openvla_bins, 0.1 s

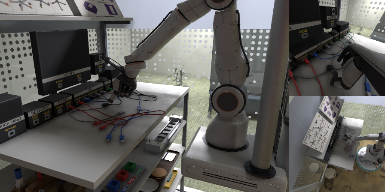R -168 21 1203, -48 83 30, 8 -30 95, 28, tips 23 32 157, 23 101 158, 9 62 106, -14 57 94, -31 55 85. Base. Camera 415, -1 -95 -30

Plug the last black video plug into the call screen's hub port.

127 131 129 128 128 127 28 128 129 128 128 128 128 128 128 128 128 128 128 128 128 128 128 128 128
